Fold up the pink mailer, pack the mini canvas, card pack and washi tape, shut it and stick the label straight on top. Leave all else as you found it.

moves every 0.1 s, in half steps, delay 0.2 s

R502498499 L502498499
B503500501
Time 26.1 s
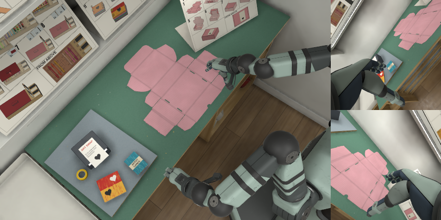C566 R545771404501600500427501568081t513490603i518589604m503590605r489590602e630703380 L504773298500600500574500433080t513510603i518411604m503411605r489410602e572698306

R504500500 B512501503
B524501505
L498502505 B535502508
B543502510
B549503512
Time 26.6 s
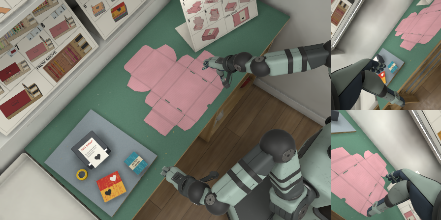C566 R537770407501600500426500567081t513490603i518589604m503590605r489590602e622703386 L498772301500600500575500434080t513510603i518411604m503411605r489410602e565698310

B551503512
B550503512
B546502511
R506496498 B539502509
B529502507
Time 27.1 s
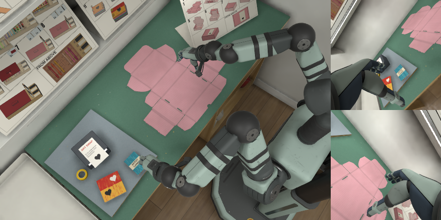C566 R512771419501600500423501564081t513490603i518589604m503590605r489590602e599703401 L477773312500600500578500437080t513510603i518411604m503411605r489410602e545698323

B518501504
hold
hold
hold
hold
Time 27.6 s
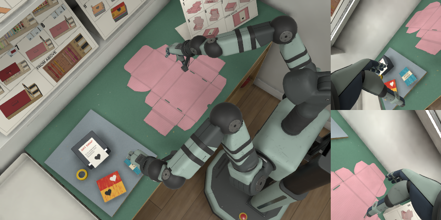C566 R504770423501600500422501563081t513490603i518589604m503590605r489590602e592703405 L471773315500600500578500438080t513510603i518411604m503411605r489410602e539698327

hold
hold
hold
hold
hold
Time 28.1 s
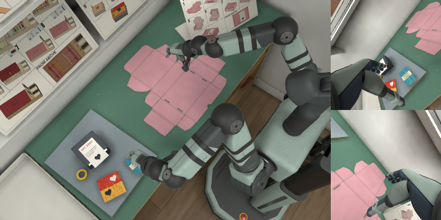C566 R504771423501600500422501563081t513490603i518589604m503590605r489590602e591703405 L471773315500600500578500438080t513510603i518411604m503411605r489410602e539698327

Lt508496501i500497499m500499500
Lt533475500i501490495m500490498r500496499
Lt549450488i503477486m500480495r498486494
Lt540430470i504473480m500469486r497481490
Lt505426460m500472484r497479487
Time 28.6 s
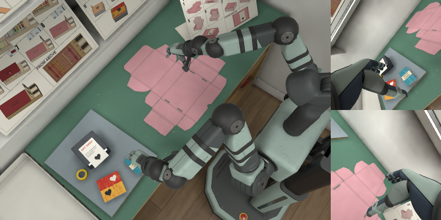C566 R504771423501600500422501563081t513490603i518589604m503590605r489590602e591703405 L471773315500600500578500438075t545489603i519402600m503400604r489405601e539698327

Lt486448469i502490490m500486490
Lt482472483i501495495m500492492r498488490
R503500501 Lt490491495r499493493
Lt494497499i500499498
Rt508504502i500503499m500501500 Li500500499
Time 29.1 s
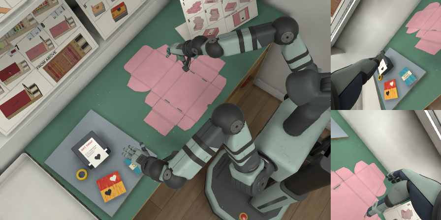C566 R504771423501600500422501563081t513490603i518589604m503590605r489590602e591703405 L471773315500600500578500438024t550414563i522382585m503372587r485379583e539698327

Rt534525500i501510495m500509498r500504499 Li501498497r500501500
Rt549551488i503523486m500520495r499513495 Lr500501500
Rt540571470i504527480m500531486r497520490 Lr500497496
Rt505574460m500528483r497522486 Li500499499
Rt485552470i502510490m500515490r497515489
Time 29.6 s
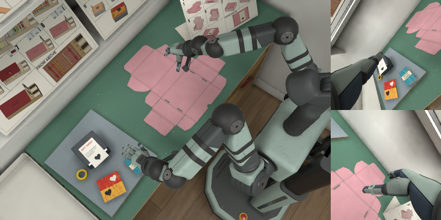C566 R504771423501600500422501563062t563535593i520608594m503610600r488602598e591703405 L471773315500600500578500438025t546413563i523380582m503371585r486383587e539698327

Ri501505495m501507494r498508493
Rt490508496m501504496r499507493
Rt494503499i500501498
Ri500500499 L503500501
Ri501502497 L501506504499502498500
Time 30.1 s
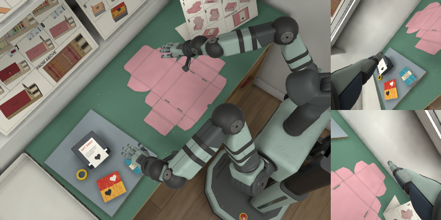C566 R504771423501600500422501563025t549586563i522618585m504628586r485621583e591703405 L471773315500600500578500438025t546413563i523379581m503371585r486381585e539698327

L501514508499504496500
L501522514496506495500e489504498
Ri500501499 L502532521495510493500e486504497
L502542527495514491500e479508495
L502550533496514489500e475512497
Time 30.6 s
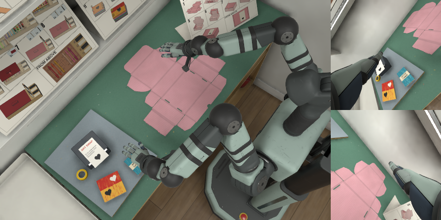C566 R504771423501600500422501563025t546587563i523620582m504629585r485622582e591703406 L471778318504600498575496434025t546413563i523379581m503371585r486381585e536699327

L503556542495518487500e473512498
L509560550495520487500r500501500e471514496
L514562557495522487500r499498497e469516497
L516566564497524486500e466518496
L522564573498526488500e464520495
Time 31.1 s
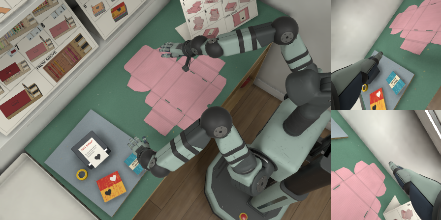C566 R504771423501600500422501563025t546587563i523620581m504629585r485622582e591703405 L472793329514599492562484423025t546413563i523379581m503371585r486382587e530702326

L527562582500528489500e466520494
L534556588503528490500r500497496e463522493
L539550594505528490500e464524490
L544540601507528491500e464524490
L550530605510528494500e464526490
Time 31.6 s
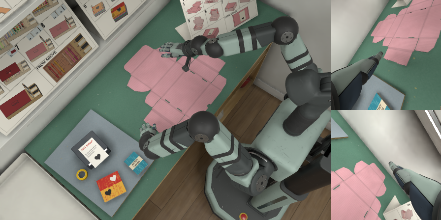C566 R504771423501600500422501563025t546587563i523620581m504629585r485622582e591703405 L479809351522597487540479411025t546413563i523379581m503371585r485381585e521707324

L548516601513524495500e468524489
L542508591512516498500e467524483
L528502571507504502500e467520470
L510498543500494506500e468518461
L495494519497488508500e470516456
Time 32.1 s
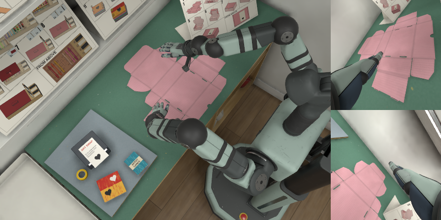C566 R504771423501600500422501563025t546587563i523620581m504629585r485622582e591703405 L489814375524597491523485404025t546413563i523379581m503371585r485381585e512712319

L488488502493484509500e474514456
L487484494493484509500e479514457
L487480488492484512500e481514458
L487476484491486510500r500501500e483514462
L486472482493488509500r500498497e484512465
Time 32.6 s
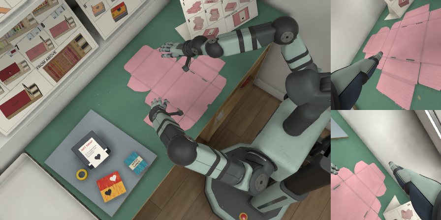C566 R504771423501600500422501563025t546587563i523620581m504629585r485622582e591703405 L486811377518598489537483409025t546413563i523379581m503371585r485381585e506716307

L486472480493488509500e488512468
L488474479493490509500e490512474
L489476478494490507500e493512477
L492478479493492505500e493510481
L495480483495494504500e495508487
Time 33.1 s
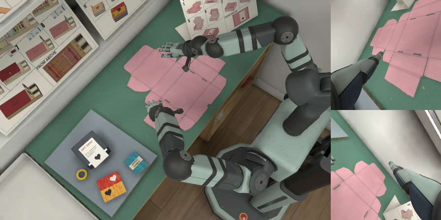C566 R504771423501600500422501563025t546587563i523620581m504629585r485622582e591703405 L482805371513598485547480414025t546413563i523379581m503371585r486381586e503719298

L497484486497496503500e496506491
L499490492497496503500e499504496
L500494496
L502496499
hold
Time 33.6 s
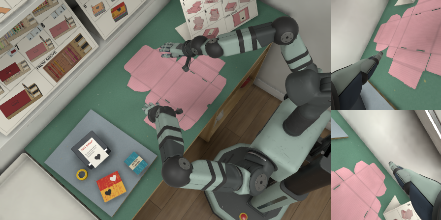C566 R504771423501600500422501563025t546587563i523620581m504629585r485622582e591703405 L480802368511598482552479417025t546413563i523379581m503371585r486381585e503720295

hold
hold
hold
L504498500
hold
L504498500
L504498500
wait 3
R511500511499498498500 Lr500501500
R520504529499496498500 Lr500498497
R535508551500494496500e520504541
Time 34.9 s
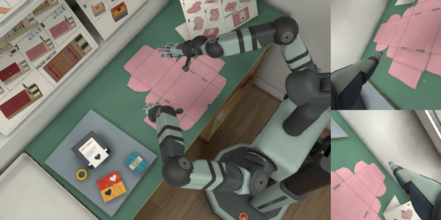C566 R505771423501600500422501562025t546587563i523620581m504629585r485622582e592703406 L481801368511598482551479417025t546413563i523379581m503371585r486381586e503720295

R551516570499492492500e531508559
R565526584498490490500e542514569
R579536592498486490500e553522576
R589546590496484489500e563528579
R598556586496482489500e567536579
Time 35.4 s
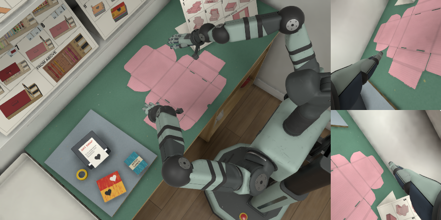C566 R518776441508600499417507555025t546587563i523620581m504629585r485622582e602705421 L481801368511598482551479417025t546413563i523379581m503371585r486381586e503719295

R598564576494482490500e570540574
R597568563493482492500e571546567
R591568546493482492500e567548556
R581564533493482494500e560546545
R568554521494484496500e550540534
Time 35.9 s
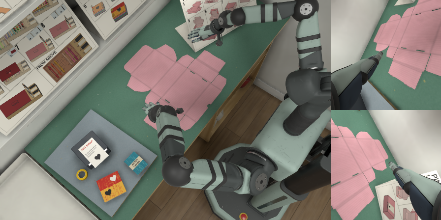C566 R543793460517598495410518540025t546587563i523620581m504629585r485622582e621716439 L481801368511598482551479417025t546413563i523379581m503371585r486381585e503719295

R551542510495488498500e537532524
R534528504497494499500e523522515
R515512501e507512508
R504502499500498500500
hold
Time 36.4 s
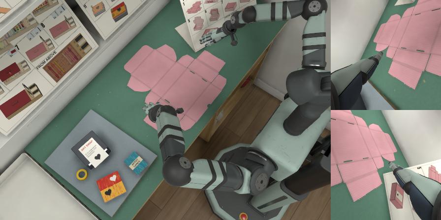C566 R555803463519598493407521531025t546587563i523620581m504629585r485622582e631723445 L481801368511598482552479417025t546413563i523379581m503371585r486381585e503719295

hold
R502498499
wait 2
R503496497
hold
Lr500501500
Lr500498497
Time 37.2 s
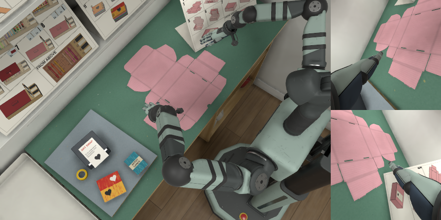C566 R555803463519598493407521530025t546587563i523620581m504629585r485622582e631723445 L481801368511598482551479417025t546413563i523379581m503371585r486381585e503719295

hold
R500502500 L500502500
R497522503 L497522503
R490546506 L491544505
R487558510502500499500 L487558510
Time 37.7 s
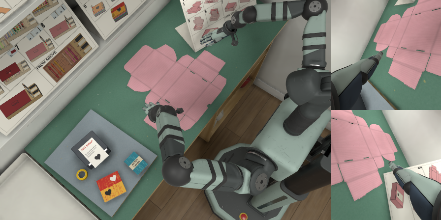C566 R555805463520598493407521531025t546587563i523620581m504629585r485622582e631724445 L481803369511598482552479417025t546413563i523379581m503371585r486381586e502720296

R487556510 L487556510
R493534505 L493534505
R500512500 L500510500
hold
L503498497
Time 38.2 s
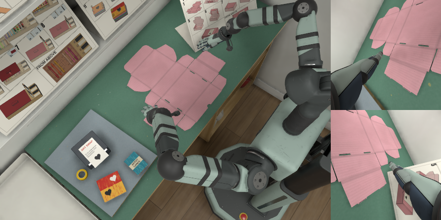C566 R552816465520598494407521531025t546587563i523620581m504629585r485622582e625728448 L478814371511598482551479417025t546413563i523379581m503371585r486381585e499725300

hold
hold
R499498498 L499500498
R499498498 L499500496
hold
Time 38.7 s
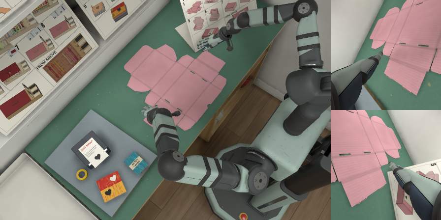C566 R552816465520598494407521531025t546587563i523620581m504629585r485622582e625728448 L478814370511598482552479417025t546413563i523379581m503371585r486381585e499725300

hold
hold
R497532499 L497532503502500499500
R494560500 L492562507
R494564502 L492566507
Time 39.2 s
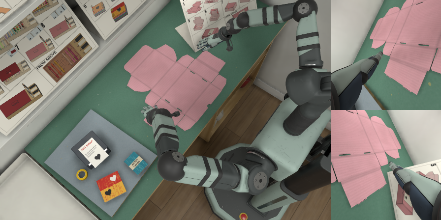C566 R552818465520598494407520531025t546587563i523620581m504629585r485622582e624729448 L477816370511598482551479417025t546413563i523379581m503371585r486381585e498727301

R496544501 L497546503
R503534497 L504536499r500501500e488530509
R505530496 L503530497r499498497
R502520499r499500500 L501520497
R504506499 L503506497
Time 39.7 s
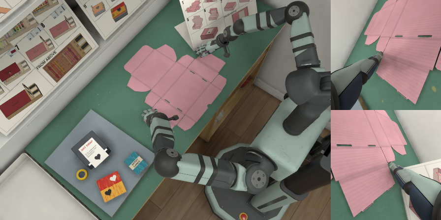C566 R551830465520598494407521531025t546587563i523620581m504629585r486622582e620736450 L476829371511598482551479417025t546413563i523379581m503371585r486382587e495735304

R520504486 L519502484
R540502470m499498503 L538502470m501502502r500497496
R551500461e542500503 L548500462
R554500457m500495506e544502502 L551500459m501503503r500497496
R553500460e541502501 L549500460m501503504
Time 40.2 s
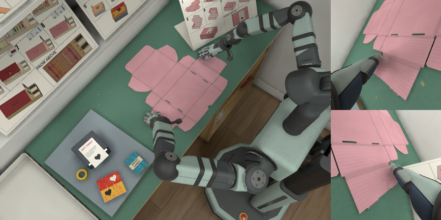C566 R557831461519598495407520531027t546587563i522621581m503632582r485622582e627736451 L482830367510598483552480417026t546413563i523379581m504370584r485380585e495734300

R551502461499502496500e539500500 L546500463
R546502465m501496504 L541500467r500497496
R541502467 L535500469r500500499
R533502474m501495505 L527500476497502499500m500504504
R527502481m501495505 L521502481
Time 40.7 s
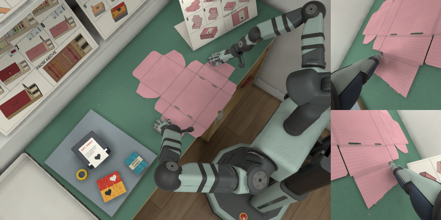C566 R568831451519598494407520532026t546587563i523621581m503630584r485622582e638736450 L493830358511598483552480417026t546413563i523379581m504370584r485380584e496732293

R517502489 L513502489r500498497
hold
Lr500497496
Rm501495505
R503498497499498498500 L500498500m500504504
R502470493500494500500m501495506 L493480505502504499500
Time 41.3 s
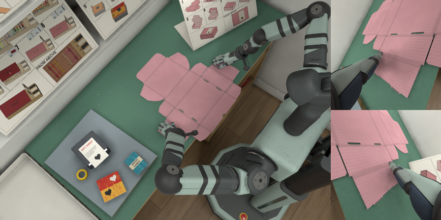C566 R571831449519598494407520532025t546587563i523621581m503630584r485622582e641736450 L496830356510598483551480416025t546413563i523379581m504371585r486381585e496732291

R499446487501488502500m501494507 L485462510504510500500m500504505
R498456473504478505500m501499502 L476462516507514502500m500500501
R502484461505470509500m500503497 L472474517509516501500m500498498
R504502455507466512500m499504495 L469488521511520500500m500497497
R504506455507466512500 L466498522511522502500
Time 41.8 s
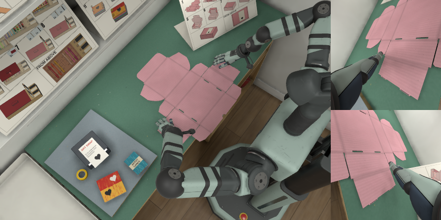C566 R571824444515599499403515518023t546587563i523621581m504625589r485622582e646734448 L491823359509599486543484411024t546413563i523379581m504373588r486381585e497730288

R506508455507466512500m500502498 L465504520514524503500
R506508455505466513500m500501500 L465504520514524503500
R506506455505466513500 L467504519513522501500
R507506457507466512500 L467504521513522501500
R507508457507466512500e522534500 L467506521513524501500
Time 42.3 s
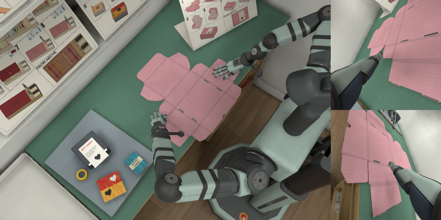C566 R572825433502600508401503488025t546587563i523621581m504629586r485622582e654741449 L482824365505600496524495403025t546413563i523379581m504371586r486380585e496735286

R504508455507466512500 L467506521513524501500
R504506455505464513500 L467504521513524501500
R506506455505466513500 L466504522514522503500
R507506457507466512500 L465504520514522503500
R507508457507466512500 L467506519513524501500
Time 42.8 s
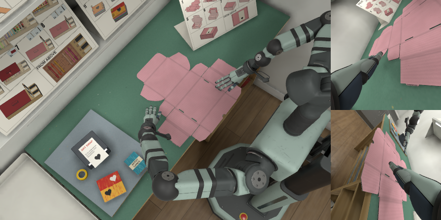C566 R572827422488599512410494458025t546587563i523621581m504629586r485622582e659749449 L473826371504600507503507400025t546413563i523379581m504371586r486380585e493741289

R504510460507466512500 L467506521513524501500
R502512461505466513500 L466506522513522501500
R501512463506466515500 L466504522513522501500
R501510465507468512500 L469504519511522502500
R502506478505480507500 L481502512507514502500
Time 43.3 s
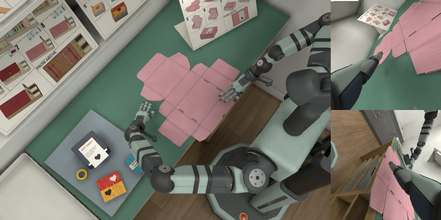C566 R572830412472595511428487432025t546587563i523621581m504629586r485622582e658752449 L463827377505598517481518403025t546413563i523379581m504371586r486380585e491749296

hold
Lr500497497
hold
Lr500497496
hold
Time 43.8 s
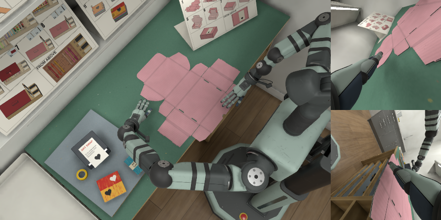C566 R572831409468594511435487425025t546587563i523621581m504629586r485622582e656752450 L461827379505598520475521405025t546413563i523379581m504371586r485378582e490751299

Lr499500500
L504498499r500501501
hold
hold
hold
R503522492500498500500 L497512503503502501500
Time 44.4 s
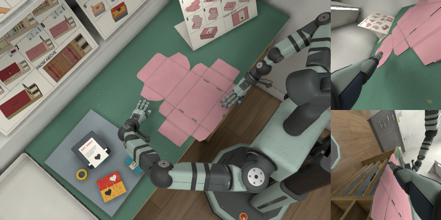C566 R572831409469594511435487425025t546587563i523621581m504629586r485622582e656752450 L461827379505598520475521405025t546413563i523379581m504371586r485378582e490751299

R505546485 L495526508503504501500
R504554488 L495534510502506499500
R502544495 L495530508502504499500
R504528499m500499501 L500518504502502499500
L500506500
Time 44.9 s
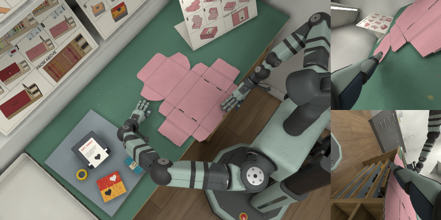C566 R572840407468594509436486425027t546587563i522622580m502631583r485622581e650755452 L460833381506598521472522406025t546413563i523379581m504371586r485378582e490757303

Rm502496504
R502506499m503496505r501497503
Rr502497504
Rm503496505 L501498502
Ri500499501m503495506r502496505 L505500530502508499500
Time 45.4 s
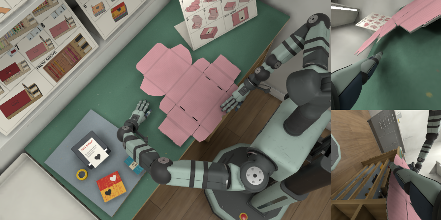C566 R572841407466594509436484425027t546587563i523621581m502632582r484624579e650756453 L460834381506597522472522407025t546413563i523379581m504371586r485378582e490758304

Rm503494507 L510502569506520498500
Ri500499501m504494507r502496505 L520504589508522499500
Rm504493507r502496504 L531502585510514505500
Rm503493508 L539500573510508509500
R504506500r501495505 L540498564510506509500
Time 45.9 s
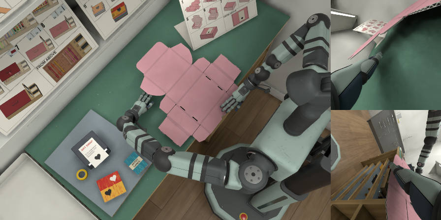C566 R572841407466594508436484425026t546587563i523620581m504631583r486623580e650756453 L463835398509596525461527412025t546413563i523379581m504371586r485378582e493766318

R508492503501500491500m503494507 L530498544507502506500
R510476509496500489500m503493508 L512500519503500503500
R499462515489498487500m502492508r500496505 L503498503
R485454523483496485500r499500500
R461462537483492483500m498502498r499502498
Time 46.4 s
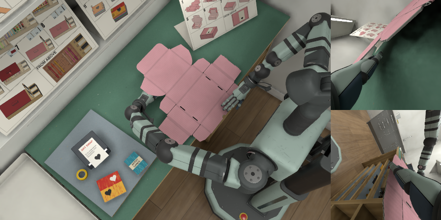C566 R573837408471596504436483425023t546587563i523620582m506625590r486619585e652753451 L469835408505595530457529414025t546413563i523379581m504371586r485378582e494767323

R437478548480492482500m498505495r499503497
R427496550480492482500m498505495
R434510545483492485500r500501499
R459526527490494491500
R485538510e462530506
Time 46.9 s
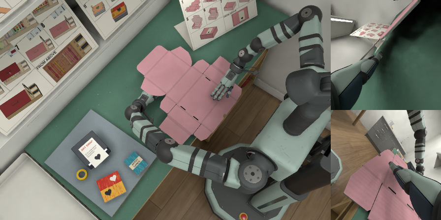C566 R559833420486598486438480424024t546587563i523620582m504628586r485622582e633745453 L468835408505595530457529414025t546413563i523379581m504371586r485378582e494767323

R498544501
R503550501m499499501
R504542499r499498502
Ri500499502m499498503r499496504
Ri500498503m499496506
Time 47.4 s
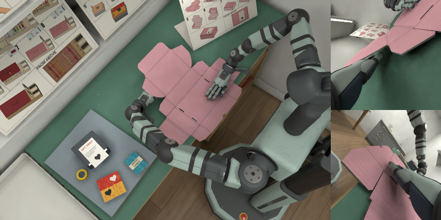C566 R556841421485597482440476424029t546587563i523624577m504634579r485625577e627751455 L469835407505595530457529415025t546413563i523379581m504371586r485378582e494767323

Ri500497505m499495507r500496505
Rt499501500i500494508r500495506
Ri500493508m499492510r500495507 L504486499511498502500
Rt500501500i500492510m499491512r500494507 L506470500526498507500
Rt501500500m499490512r500494508 L511458496532496511500t502500500e481488441
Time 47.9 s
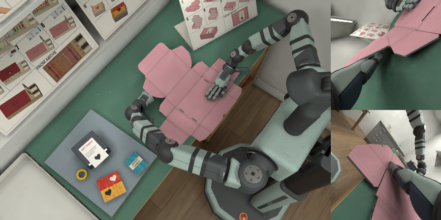C566 R556842421484597481440475424029t546588563i523625576m504634578r485626576e627752455 L469834408505594532457531415025t546413563i523379581m504371586r485378582e494767322

Ri500493508m500491511r500494508 L518452491530494510500e482482438
Ri500491510m500489512r500494508 L521444483519502504500t500499499
Rt501499500i500491510m500489512r500492509 L524432478505516496500
Rt501500500m499488513r500491510 L530428471492526490500
R507520502t499500500i500491509m499488513 L537432464487530488500t501499498
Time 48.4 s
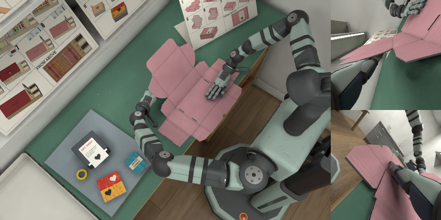C566 R556841420483597480440474424028t547587562i523623579m504632582r485624580e627752455 L473821406501587550454545423025t546413563i523379581m504371586r485378582e491760309

Rt499500500i499491510m499487513 L545438457486526486500
Ri499491510m500487513r500492508 L553448449488520485500
Ri499490510m499486514r500492508 L561460446487516488500
Ri500491509 L564472445487512490500
Rm500486514 L566484442487508494500
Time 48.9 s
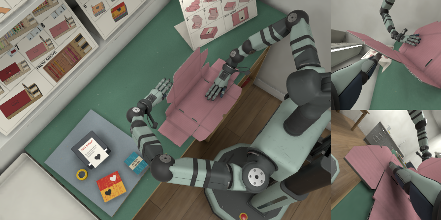C566 R556841420482596480441473424026t546587562i522621580m504630583r485622582e627752455 L486807394520590538444543429024t545412562i523379581m504371586r485378582e491747302

Ri500491509m500486514 L567494440487504499500t503501500e510466449
Rm500485514 L567506442486502503500e512470448
L566516442490502506500
Rr501493507 L559522447491502505500t504502500
Rm500485514 L550526457491500505500
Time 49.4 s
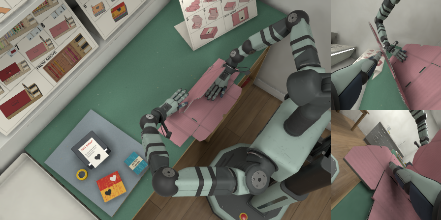C566 R556840420482596480441473424026t546587562i523621581m504630584r485621582e627752455 L504806379522594528442535427024t546412562i523379581m504371586r485378582e494738289

Ri499491509 L542530464493500505500
Rm500484514 L535532469493500505500
L532534472493500505500
L531536475495500504500
L521528483497502503500t502501501
